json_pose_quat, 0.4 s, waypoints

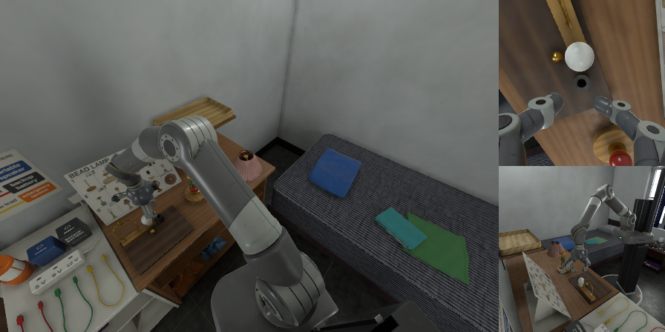R 605 332 893, 0 0 -100, 100 -5 0, 38, tips 0 -36 175, 30 123 158, 0 25 177, -30 124 158. Base. Camera 13 123 1649, 62 -29 -73, -43 -90 0
{"arm": {"position": [0.605, 0.332, 0.893], "rotation": [0.001, -0.726, -0.688, 0.002], "gripper": 0.038, "thumb": [0.000, -0.036, 0.175], "index": [0.030, 0.123, 0.158], "middle": [0.000, 0.025, 0.177], "ring": [-0.030, 0.124, 0.158]}, "base": [0.000, 0.000, 0.000]}

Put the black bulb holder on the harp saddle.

{"arm": {"position": [0.603, 0.334, 0.866], "rotation": [0.000, -0.726, -0.688, 0.000], "gripper": 0.045, "thumb": [0.000, -0.035, 0.175], "index": [0.030, 0.125, 0.156], "middle": [0.000, 0.033, 0.178], "ring": [-0.030, 0.124, 0.157]}}
